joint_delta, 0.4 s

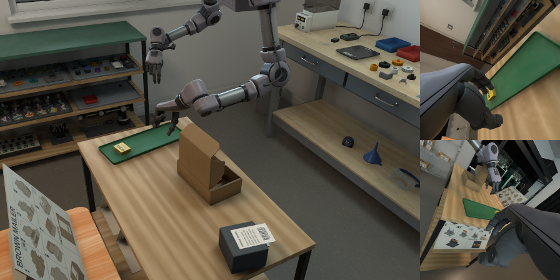R joints -24 25 96 -100 57 92, 293 -191 915, 11 23 -97, 41 88 25, 47, tips 15 16 125, 23 78 126, 5 78 126, -11 40 66, -27 38 59. L joints -13 19 93 -125 46 92, 410 217 898, 39 14 -91, -43 90 -5, 54, tips 15 -12 124, 24 -81 125, 5 -81 125, -11 -40 66, -27 -38 59. Torso joints 624. Base. Camera 846 1522 1742, -37 -75 -54, -91 42 4

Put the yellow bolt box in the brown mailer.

R500500499501501499501t500500500i500500500m500500500r500500500 L664406294476525379500t500500500i500500500m500500500r500500500l500500500
